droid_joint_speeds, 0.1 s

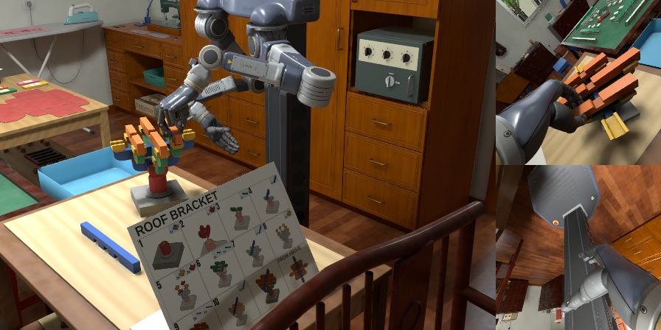R joints -3 -34 9 111 39 -114 77, 85 -81 832, -42 90 -13, -31 -27 -91, 96, tips 15 -12 123, 21 106 124, 4 106 125, -13 107 122, -28 104 102. L joints 83 78 -82 122 66 -70 32, 429 277 1052, 2 -3 -100, -99 12 -2, 14, tips 15 -32 124, 24 -62 125, 7 -61 125, -10 -43 56, -22 -42 51. Torso joints 630. Base. Camera 942 1744 1606, -42 -82 -40, -89 46 -3

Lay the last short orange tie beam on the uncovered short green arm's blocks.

[0.00, 0.00, 0.00, 0.00, 0.00, 0.00, 0.00, 0.00, 0.000, 0.000, 0.000, 0.000, 0.000, 0.000, 0.000, 0.000, 0.000, 0.000, 0.000, 0.000, 0.000, 0.000, 0.000, 0.05, -0.08, -0.09, 0.02, -0.10, 0.05, -0.02, 1.00, 0.000, 0.000, 0.000, 0.000, 0.000, 0.000, 0.000, 0.000, 0.000, 0.000, 0.000, 0.000, 0.000, 0.000, 0.000, 0.000, 0.000, 0.000, 0.00]
